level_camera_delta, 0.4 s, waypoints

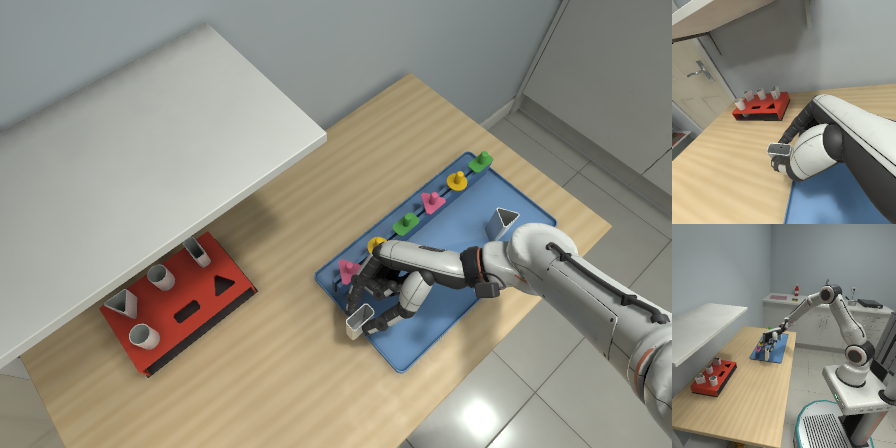R 30 718 194, -58 64 -51, -66 1 75, 8, tips 21 44 177, 22 84 179, 9 62 98, -14 58 87, -31 57 78. Base. Camera 839, -2 89 46, 100 2 0

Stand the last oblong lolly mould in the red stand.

R351475494499500499492t501506498i501494498m500499500r500500500l501500500 B500500500
